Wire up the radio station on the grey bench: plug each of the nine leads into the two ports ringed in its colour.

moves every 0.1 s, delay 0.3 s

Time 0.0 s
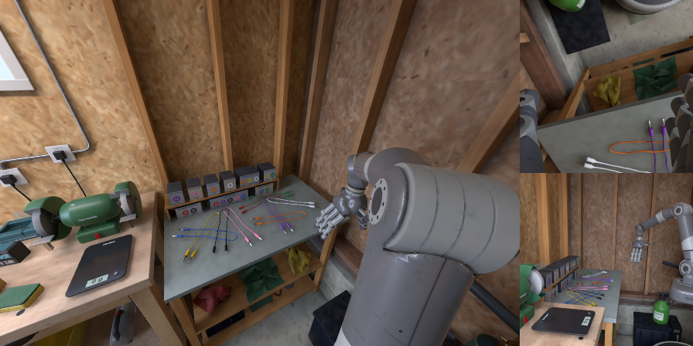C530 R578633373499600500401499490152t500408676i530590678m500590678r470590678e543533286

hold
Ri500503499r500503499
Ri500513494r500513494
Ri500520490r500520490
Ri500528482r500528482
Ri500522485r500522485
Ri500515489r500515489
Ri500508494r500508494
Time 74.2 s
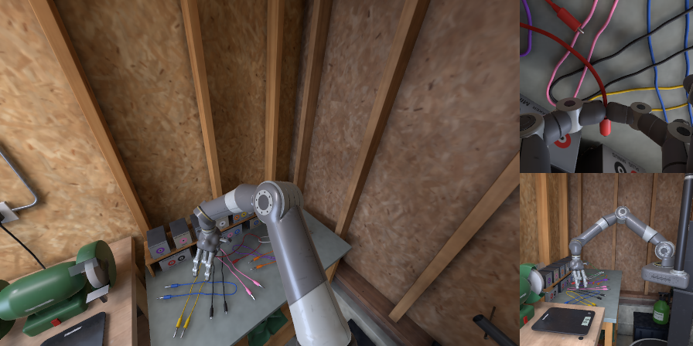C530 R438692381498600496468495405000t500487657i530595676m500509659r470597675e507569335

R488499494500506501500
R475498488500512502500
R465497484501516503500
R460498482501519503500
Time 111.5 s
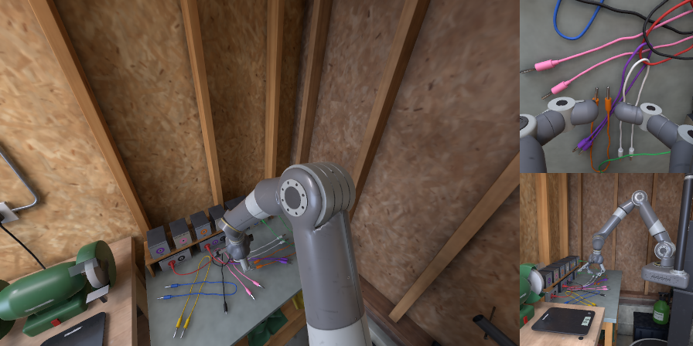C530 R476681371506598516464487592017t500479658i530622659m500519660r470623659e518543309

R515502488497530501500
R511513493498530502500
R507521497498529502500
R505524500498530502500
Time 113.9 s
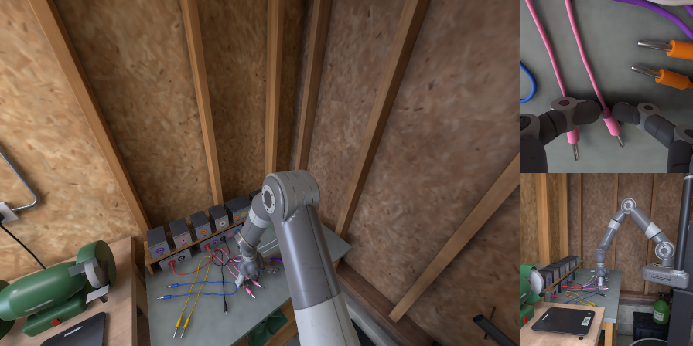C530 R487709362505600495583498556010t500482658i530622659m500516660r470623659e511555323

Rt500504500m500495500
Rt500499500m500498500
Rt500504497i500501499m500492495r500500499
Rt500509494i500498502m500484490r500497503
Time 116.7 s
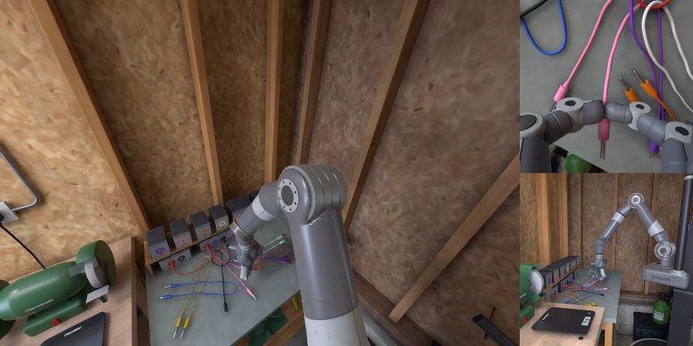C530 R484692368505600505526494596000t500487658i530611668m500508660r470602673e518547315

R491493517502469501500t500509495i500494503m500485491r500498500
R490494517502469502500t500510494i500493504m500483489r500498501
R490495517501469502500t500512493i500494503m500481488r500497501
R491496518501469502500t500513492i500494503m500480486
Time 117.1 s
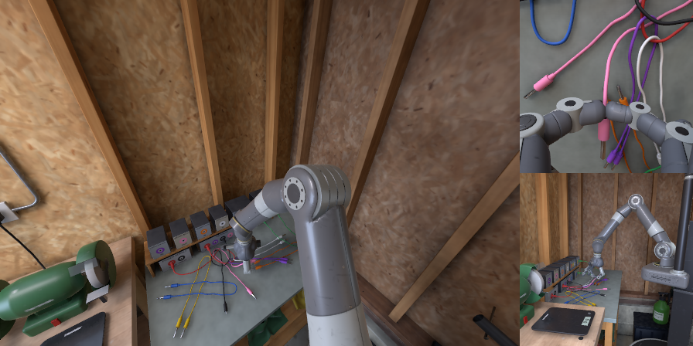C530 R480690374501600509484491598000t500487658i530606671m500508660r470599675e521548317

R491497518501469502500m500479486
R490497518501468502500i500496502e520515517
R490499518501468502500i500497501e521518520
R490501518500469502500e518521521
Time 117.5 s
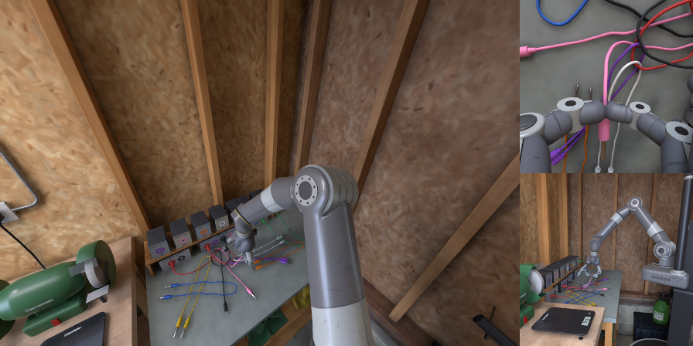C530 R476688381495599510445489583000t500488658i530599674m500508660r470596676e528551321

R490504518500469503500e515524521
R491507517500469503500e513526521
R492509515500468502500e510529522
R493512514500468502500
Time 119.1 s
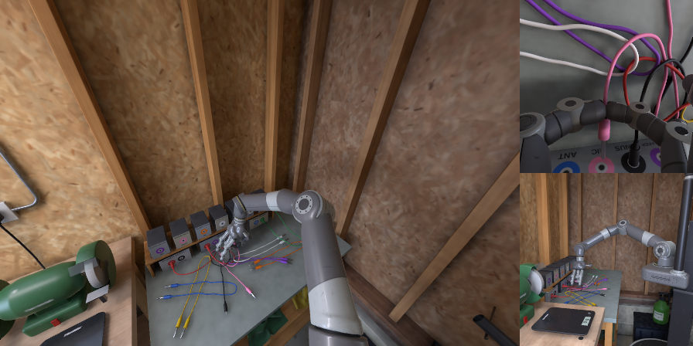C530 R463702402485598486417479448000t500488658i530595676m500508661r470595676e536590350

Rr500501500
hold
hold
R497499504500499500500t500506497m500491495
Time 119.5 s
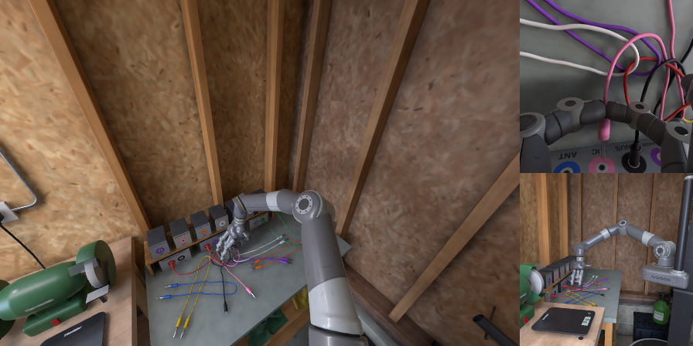C530 R463702402485598486417480448000t500487658i530594677m500508661r470594677e536590350

R494499509t500505497m500492495
R494500510m500492496
R496502507500500501500m500493496
R497502505
R497502505t500504497i500501499r500501499
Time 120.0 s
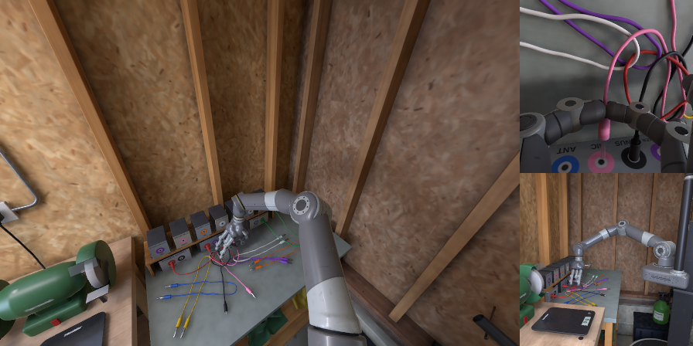C530 R462702404485598486418479447000t500487658i530595677m500508661r470594677e534591350

R498500504502500501500t500504498i500502499r500502499
R499497502504500502500r500503499
R500494502504500503500i500503499m500494497r500503499
R500494501504499503500i500502499r500502499
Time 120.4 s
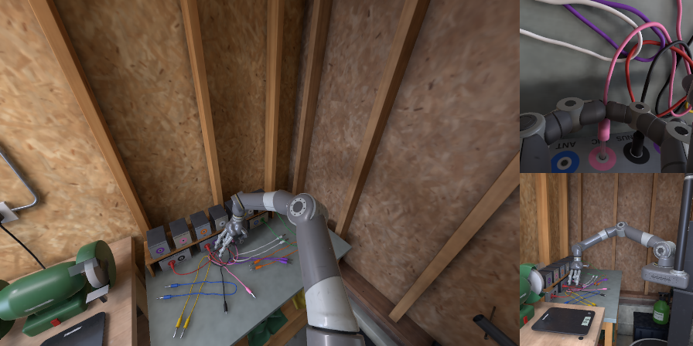C530 R460703407484598485418479447000t500487658i530595677m500508661r470594677e532594351

R500495501504499503500i500502499
R501495501503500502500r500501499
R500496501502500501500
hold
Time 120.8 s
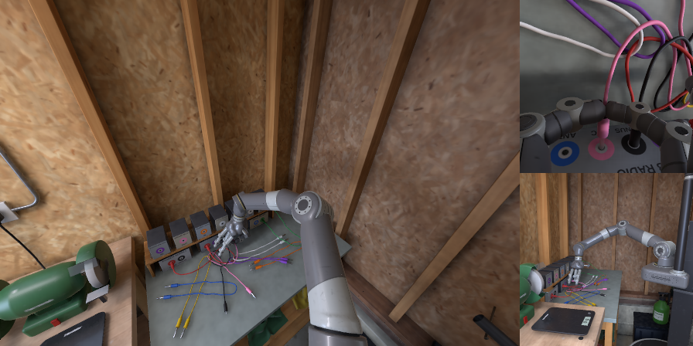C530 R460701408480598492419479445000t500487659i530598675m500508661r470598675e536591350

R500500500i500501499m500493496r500501499
Rt500505496i500499500m500492495r500499500
R500500500500500501500t500504497i500498501m500494496r500498501
R499500502502499502500i500499500r500499501
R497500505505498503500i500501500r500501500
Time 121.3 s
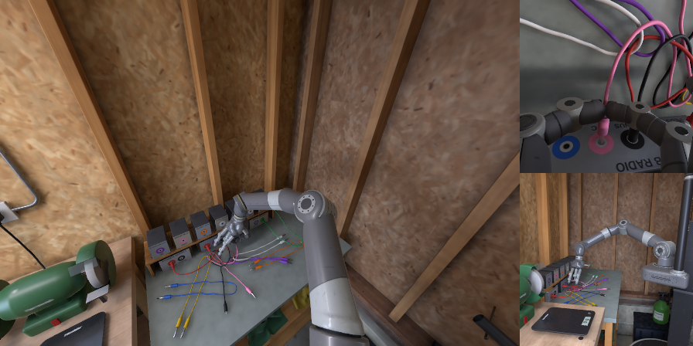C530 R460700408479598494419479445000t500487659i530599674m500508661r470599674e537589349

R495500507506498504500t500505497i500501500m500493496r500501500
R494499508505498504500t500506496i500499500m500491495r500499500
R494499508t500507496i500497501r500498501
R494498511m500489494r500497501
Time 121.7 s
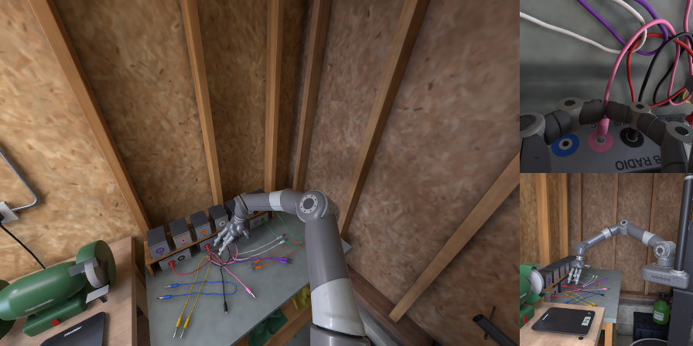C530 R459700410476597498421479442000t500487659i530598675m500508661r470598675e539589349

R492498513t500508495m500488493
R492498513i500499501r500498501
R494498509
hold
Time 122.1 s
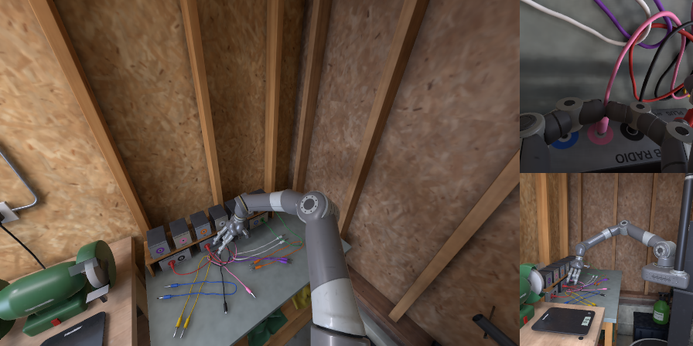C530 R458700413473596500422479441000t500486659i530596675m500509661r470596675e539590350

R497499505
R498499502
R499500501
R500500499
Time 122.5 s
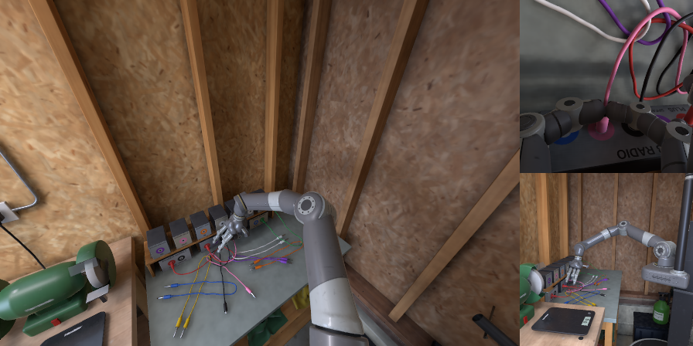C530 R456700414473596500422478441000t500486659i530595676m500509661r470595676e537592351

hold
Ri500499500m500489494
Rt500506497m500492496r500499500
Rt500505497i500501499m500493497r500501500
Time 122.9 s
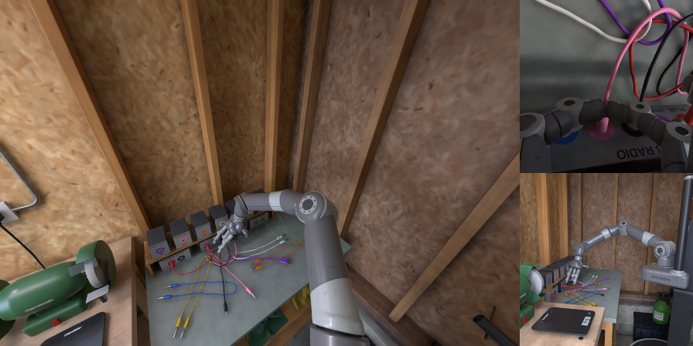C530 R457700413473596501422479441000t500486659i530595676m500508661r470595676e539591350

Ri500503499r500503499
Rt500503497i500509496m500497497r500509496
Rt500498498i500517491m500504498r500517491
Rt500494499i500517490m500509499r500517490
Rt500493499i500516489m500510500r500516489
Ri500515489r500511491
Ri500512491r500511491
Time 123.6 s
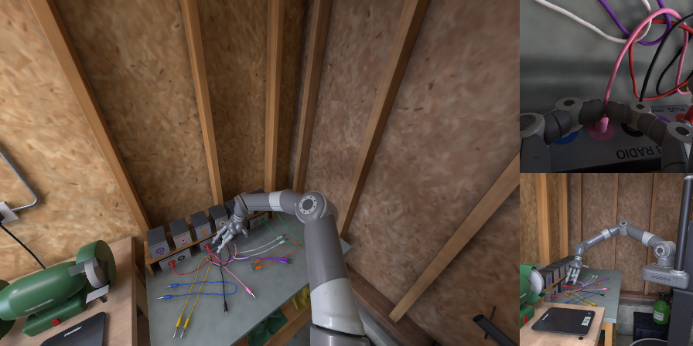C530 R457700413473596501422479441000t500486659i530603673m500509660r470603673e539591350

Rt500499500m500501500
R501499499r500505496
R505492493e509493496
R510483486500502500500e516483491
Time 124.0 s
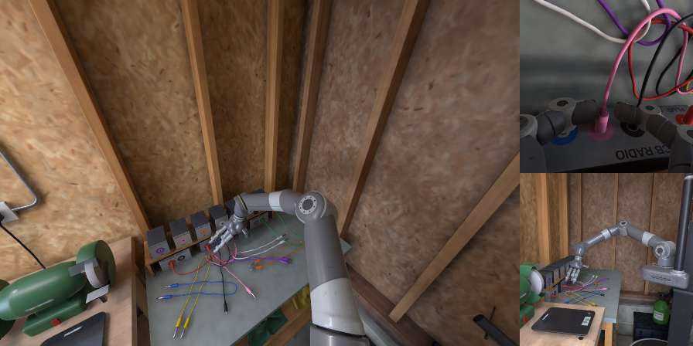C530 R457700413473596501422479441015t500480658i530621661m500518660r470618662e539591350

R517481482500513500500
R522484481499523500500
R525488482498529500500
R526490484498531499500
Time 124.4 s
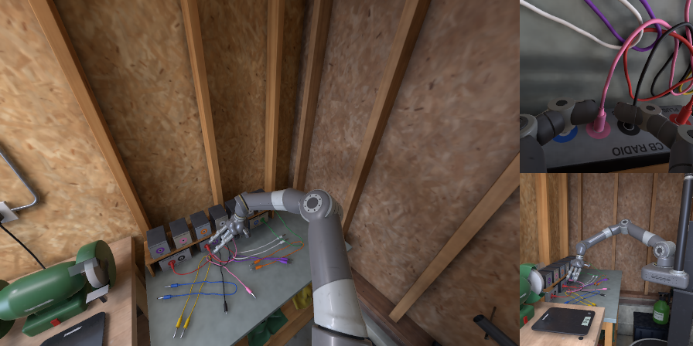C530 R459696410473596501422479442016t500479658i530625657m500519660r470625657e542587348

R526490485498531499500
R526490486498532500500
R527491486498532500500
R527492487498531500500
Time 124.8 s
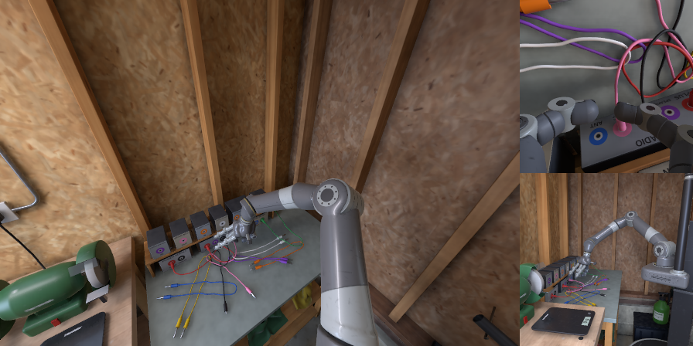C530 R468691403475596509406479473016t500479658i530625657m500519660r470625657e546570338

R526492487499531500500
R527493487499532500500
R528494488498532500500
R528495489498531501500
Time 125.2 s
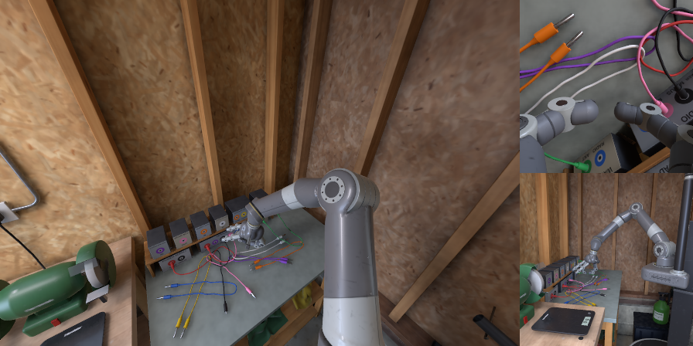C530 R480687397482597518405479522016t500479658i530625657m500519660r470625657e544556326

R529496489499531501500e492487483
R529497489499531500500
R529500489499531500500
R528502491499532501500
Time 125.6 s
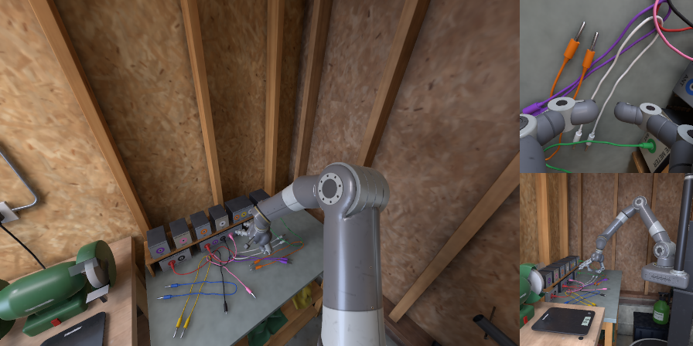C530 R495684391493597523431479569016t500479658i530625657m500519660r470625657e538547316

R528506492499532501500
R528511493499531501500
R522518496499531501500
R517522499500530500500
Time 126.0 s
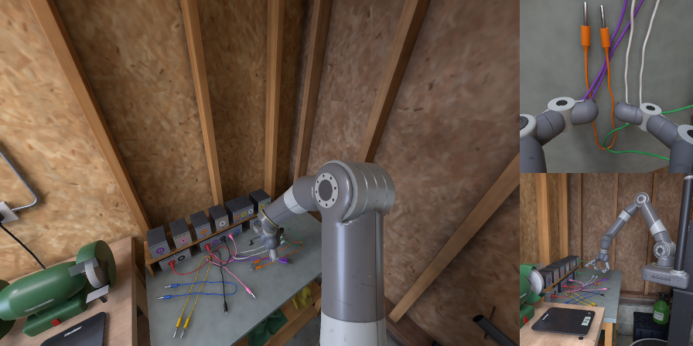C530 R508684386502597523473479594016t500479658i530625657m500519660r470625657e534543310

R510521502500524500500
R504517502500517500500
R501509501500510500500
R500502501
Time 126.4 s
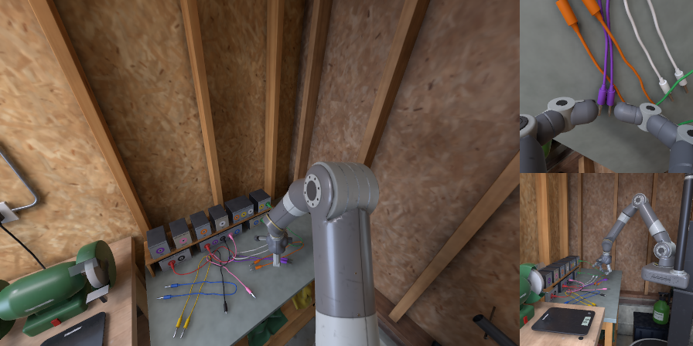C530 R517690384510598519515480597016t500479658i530625657m500519660r470625657e529545314

hold
hold
R501513500501494499500
R503525501501490499500e500512515
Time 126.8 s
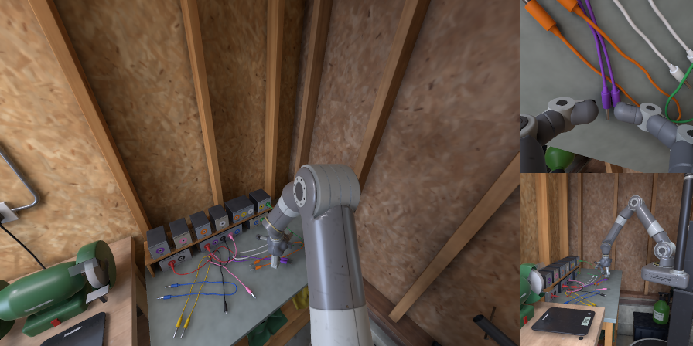C530 R520696385514598516537480591016t500479658i530625657m500519660r470625657e526548318

R503526501500492500500
R502521501500495500500
R500515500501497500500
R500511500
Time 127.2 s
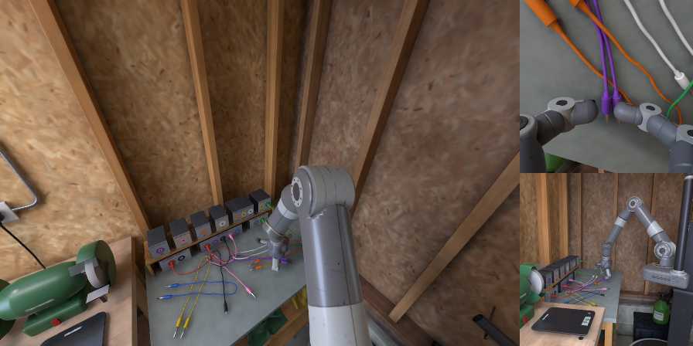C530 R520700385514598517531479593016t500479658i530625657m500519660r470625657e526551321

hold
R500502500
Rt500505500m500496501
hold
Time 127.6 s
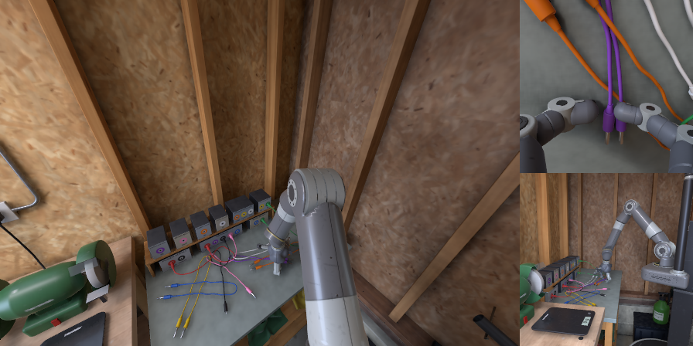C530 R521708385512597519525479595016t500479658i530625657m500518660r470625657e525555326

hold
R501502500t500504500m500496501
R501502500t500504500m500496501
Rm500496501
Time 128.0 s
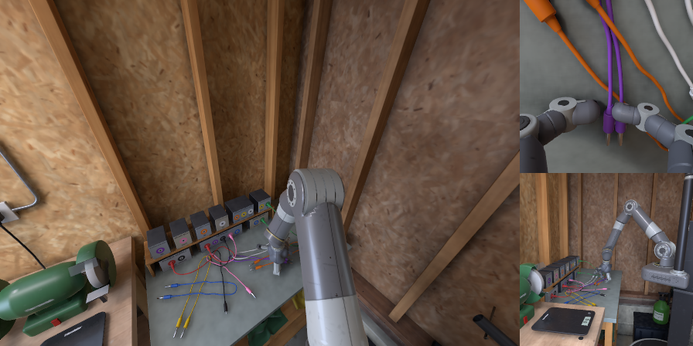C530 R521708386512597519525479595010t500482658i530625657m500515659r470625657e524555326

Rt500504500m500496501
Rt500504500m500501500
Rt500501499i500499501m500497498r500499501
Rt500505496i500496504m500489494r500496504
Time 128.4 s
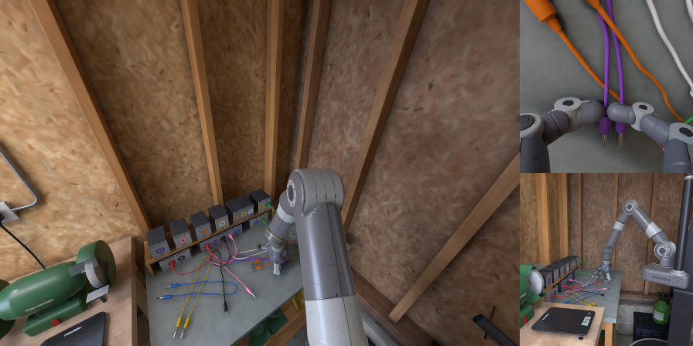C530 R521709385512597519525479595002t500486658i530625657m500510660r470625657e524555326

R500496500t500509493i500493506m500482489r500493506
R500487500t500512492i500492507m500480487r500491507
R499479497500499500500t500511493i500490508m500483489r500490508
R496474494500497500500t500507496i500491506m500488493r500492506
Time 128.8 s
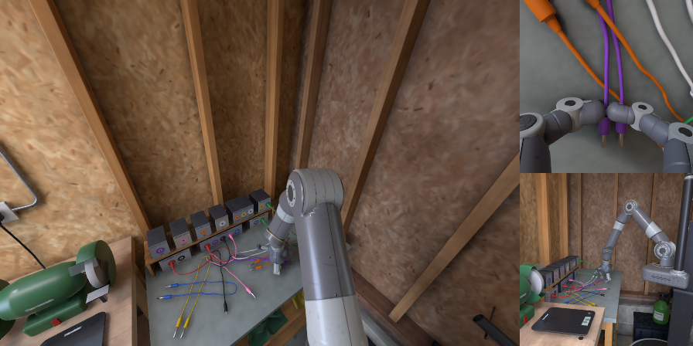C530 R521709385512597519525479594000t500487658i530624658m500510659r470624658e524555326

R493472490500495500500t500505498i500493505m500491496r500496503
R489471487500493500500i500495503r500497502
R488471485500492500500t500506497i500495503m500490495
R489472485500492500500t500508496m500488493
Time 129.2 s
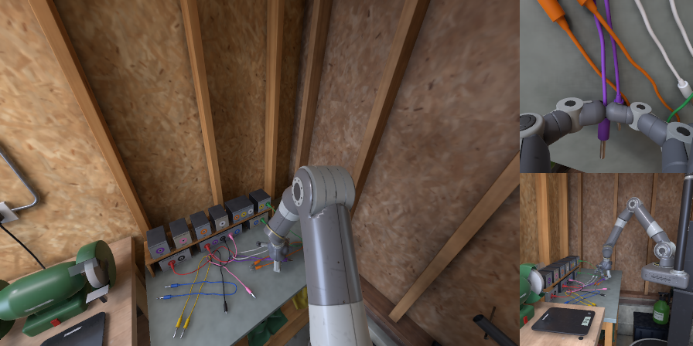C530 R520700384512597519523478595000t500487657i530613667m500509659r470611668e527550320

R490474486499493500500t500509495i500495503m500486491
R491476487499494500500t500510494i500496502m500484490
R493483491500495500500t500511493m500482488
R497493496t500513492i500497501m500480486
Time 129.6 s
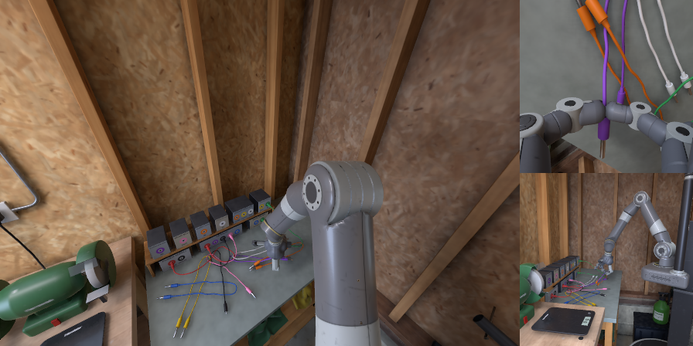C530 R515687378509597522511477597000t500487658i530606671m500509660r470608671e529541307

R499499500499500500500t500511493i500496502m500482488r500499500
Rt500508495i500495502m500487492r500499501
Rt500506497i500495502m500490495r500498501
Rr500496502
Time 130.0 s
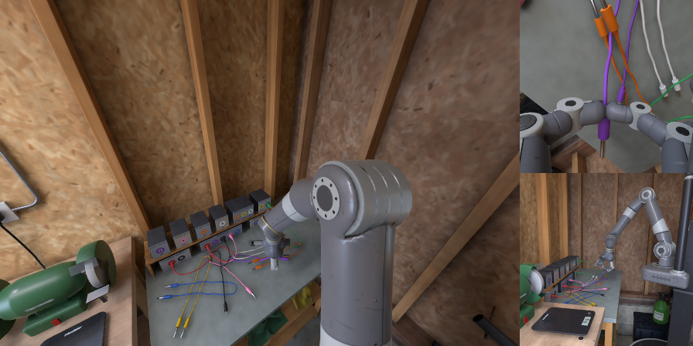C530 R512680374508597522504477597000t500488658i530602673m500509660r470608670e530537299

Ri500497501r500498501
Rr500497501
Rm500490494r500497502
R499501498500498500500
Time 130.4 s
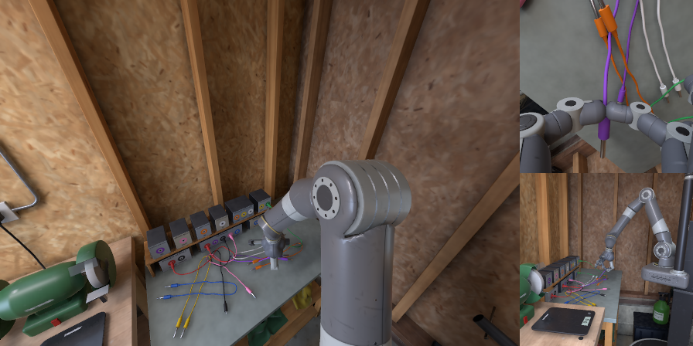C530 R512680374508597521505478597000t500488658i530596676m500509660r470606671e530537300

R493506494500490500500r500496502
R486511489500481500500r500499500
R482514486501476500500t500507496i500501500m500489493
R481515484501473501500t500508495m500487492r500499500
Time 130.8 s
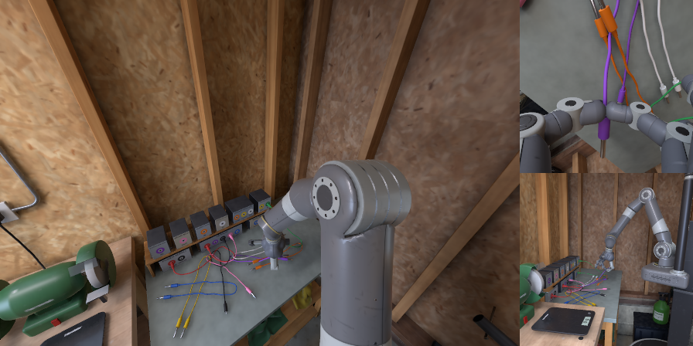C530 R512680374508597521503478598000t500488658i530594676m500509660r470602674e530537300

R480516483500472501500t500509494m500485490r500497501
R480516483500472501500t500511493m500483489
R480516483500472501500t500512493m500481488r500496501
R480516484500473501500t500513492m500479486
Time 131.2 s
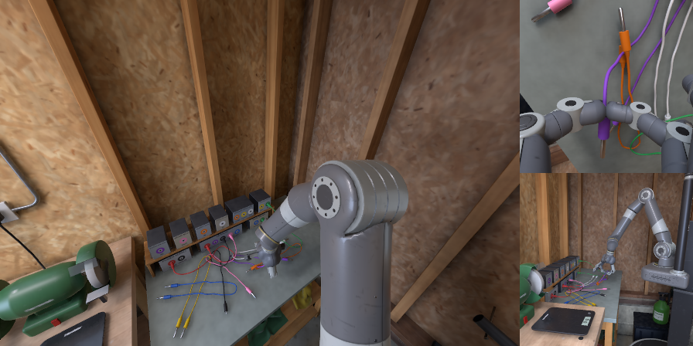C530 R504686368500597524469478593000t500488658i530595676m500509660r470600674e530538301

R479514487500472501500
R477511492499472500500e517513521
R472503505498472499500e526519527
R467495518497472498500
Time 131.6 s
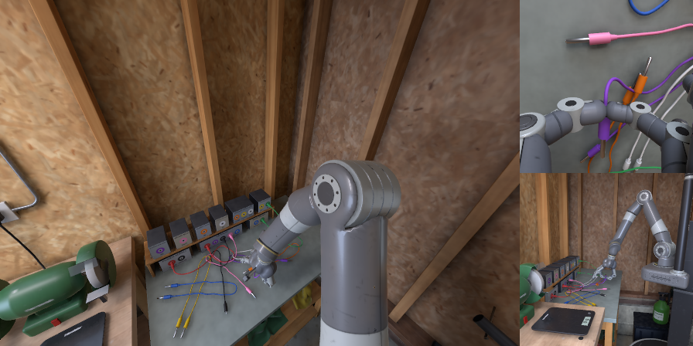C530 R495693361489597521433477571000t500488658i530595676m500509660r470595676e532541306

R463492526496471497500
R460493529496470495500
R459497531496470495500
R459500531497470495500
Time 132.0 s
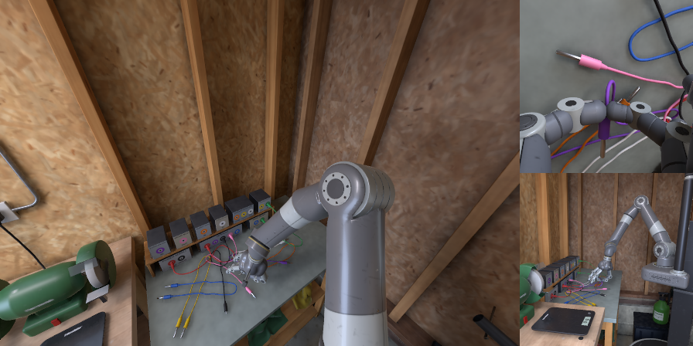C530 R484695361484598514411479540000t500488658i530595676m500509660r470594676e541548317

R459504531499470494500
R460508530500471494500
R463515526500472494500
R470520523501475494500
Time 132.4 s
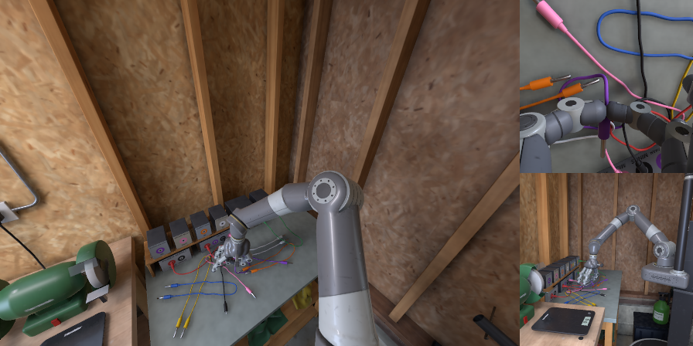C530 R464693375488599499401488491000t500488658i530595676m500509660r470594676e539564334

R479517519501484496500
R487510514501493499500
R496504508t500512493i500499500m500481488r500500501
R500501503t500511493m500483489r500499501
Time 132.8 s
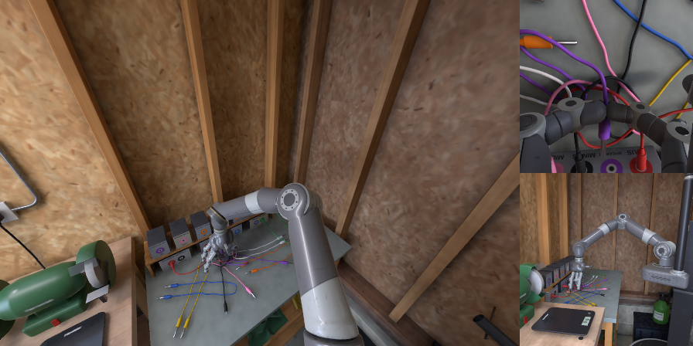C530 R450698386498600494411495454000t500488658i530595676m500509661r470594676e521580345

R500500501t500507496i500497501m500488493r500498501
Rt500506496i500499500m500489494
Rr500499500
Ri500501500r500501500
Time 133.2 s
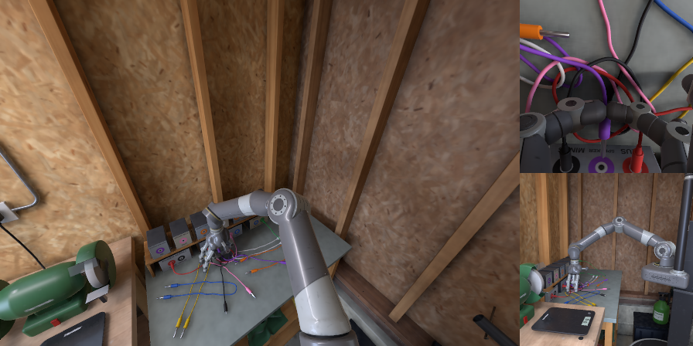C530 R445702391501600495416498445000t500488658i530594677m500509661r470595676e516585347

hold
R499499501t500506497m500490495
R496499506501501500500t500505497m500491495
R494499509501502500500m500492495
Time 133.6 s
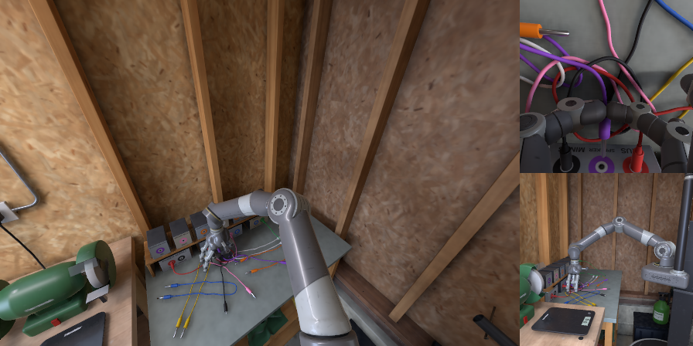C530 R445702391500600495416498445000t500488658i530593677m500509661r470593677e517585347

R495500509
R497502507t500504497m500493496
R497503505501500500500i500501499r500501499
R497502504i500502499r500502499
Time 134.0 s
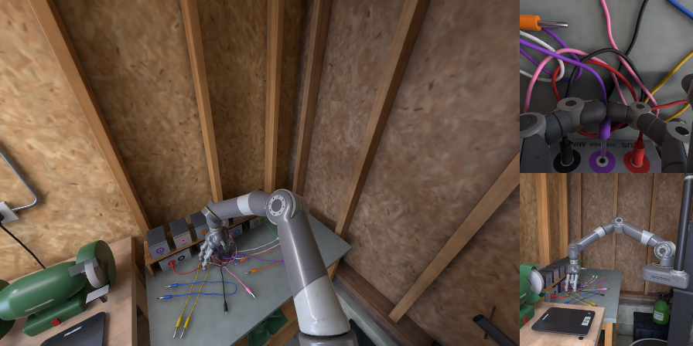C530 R443702393500600496415498447000t500488658i530594677m500509661r470594677e515586347

R498499503502499502500
R499497502503499503500t500504498i500503499r500503499
R499495501504499503500r500503499
R499495501504498502500i500502499
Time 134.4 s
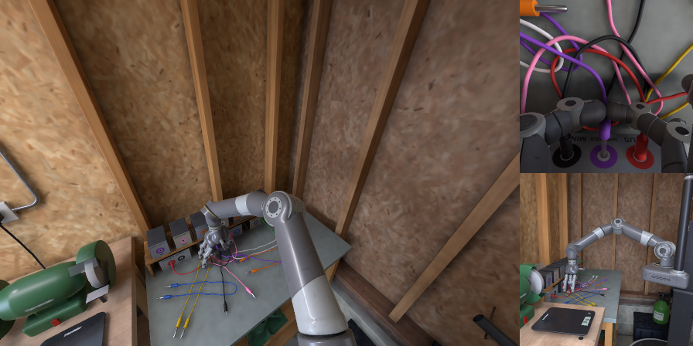C530 R442703396500600497415499447000t500487658i530594676m500509661r470594676e513588348

R499495501504498502500m500494496r500501499e508494499
R499496501503499502500i500501499r500501499
R499497501502499502500t500505497m500493496r500500499
R499499500t500506497i500499500m500491495r500499500
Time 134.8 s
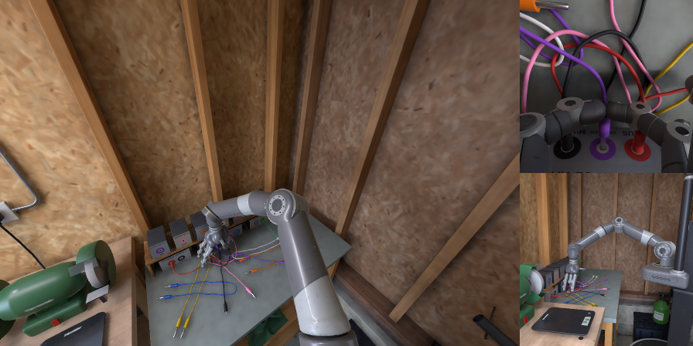C530 R441701397497600502417498445000t500487659i530597675m500509661r470598675e516585347

Rt500506496i500498501r500498501
Rt500507496m500489494r500498501
R500500501t500508495i500498501m500488493r500498501
R498500503503499502500r500498501
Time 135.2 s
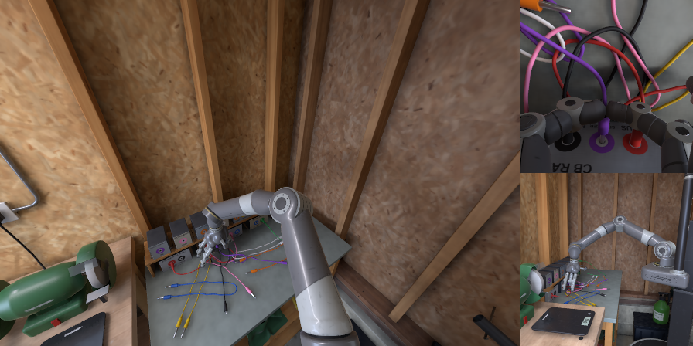C530 R441700397494600505417498444000t500487659i530598675m500509661r470598674e518584346

R497500505505497503500
R496499507505496504500i500499501
R495499507504497503500
R494498509
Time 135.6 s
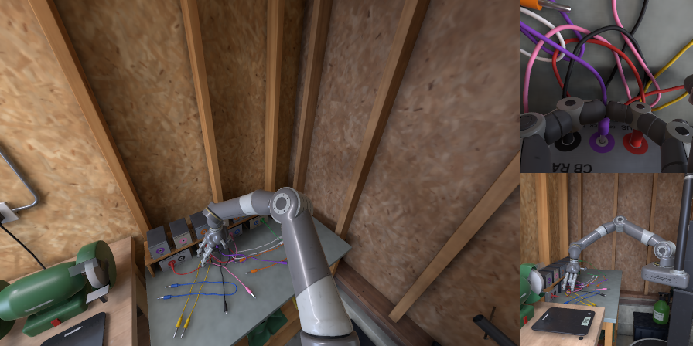C530 R441701397494600506417498444000t500487659i530596676m500509661r470596675e518584346

R493498511
R492498513
R493499510
R495498508
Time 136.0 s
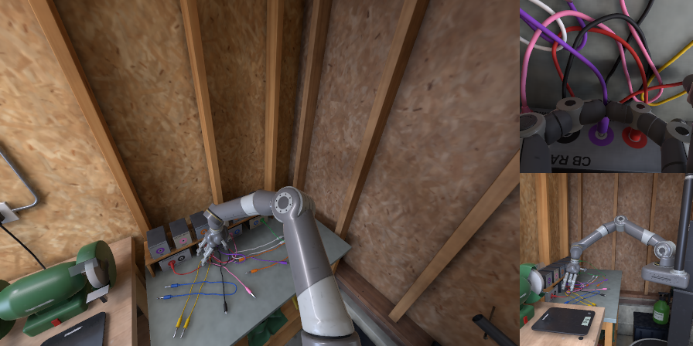C530 R439701400490599511420498440000t500487659i530595676m500509661r470595676e519583347

R496498507
R497499505
R499499502
R500500501
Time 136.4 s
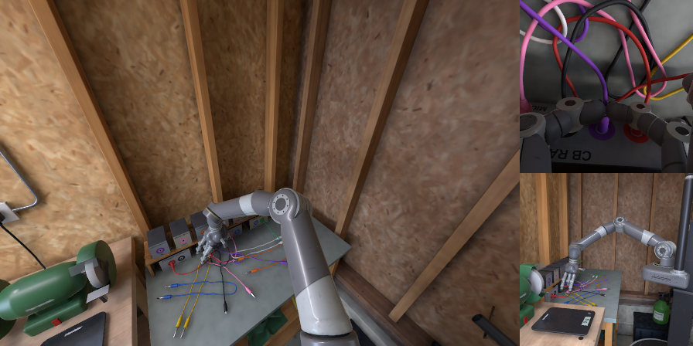C530 R438701402490599511420498440000t500487659i530595676m500509661r470595676e517585348

R500500500
hold
hold
Ri500501499r500501500
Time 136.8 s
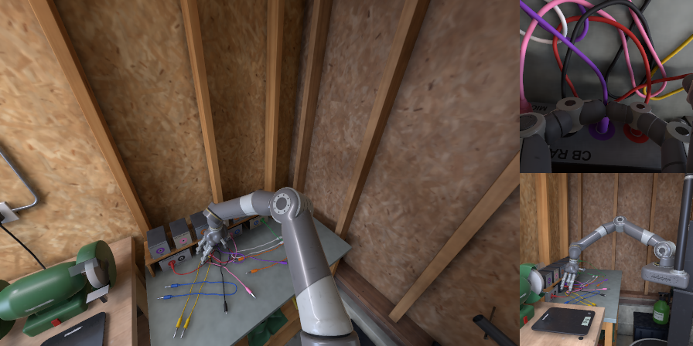C530 R438701401489599512420499440000t500487659i530595677m500509661r470595676e518584347

Rt500503496i500510495m500495495r500510495
Rt500496498i500523486m500504498r500517491
Rt500493499i500522486m500509499r500525484
Rt500492499i500519486m500510500r500522485
Rt500493500i500512491
Rt500494500
